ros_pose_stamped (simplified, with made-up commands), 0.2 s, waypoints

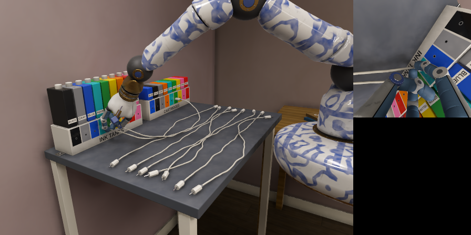R 698 280 55, 57 3 -82, 82 4 57, 17, tips 0 28 102, 10 8 149, -7 6 147. Base. Camera 35 803 352, 57 -76 -31, -81 -59 -4
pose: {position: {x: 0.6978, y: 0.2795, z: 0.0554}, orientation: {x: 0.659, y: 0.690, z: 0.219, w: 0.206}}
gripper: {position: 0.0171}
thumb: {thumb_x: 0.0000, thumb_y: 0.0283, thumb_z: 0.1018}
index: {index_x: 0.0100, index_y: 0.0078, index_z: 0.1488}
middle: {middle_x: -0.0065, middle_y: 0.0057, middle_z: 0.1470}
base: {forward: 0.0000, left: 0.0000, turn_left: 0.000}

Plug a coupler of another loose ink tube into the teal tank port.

pose: {position: {x: 0.6960, y: 0.2799, z: 0.0545}, orientation: {x: 0.659, y: 0.690, z: 0.218, w: 0.206}}
gripper: {position: 0.0048}
thumb: {thumb_x: 0.0000, thumb_y: 0.0285, thumb_z: 0.1011}
index: {index_x: -0.0040, index_y: 0.0058, index_z: 0.1418}
middle: {middle_x: -0.0005, middle_y: 0.0077, middle_z: 0.1430}
base: {forward: -0.0002, left: 0.0000, turn_left: 0.000}
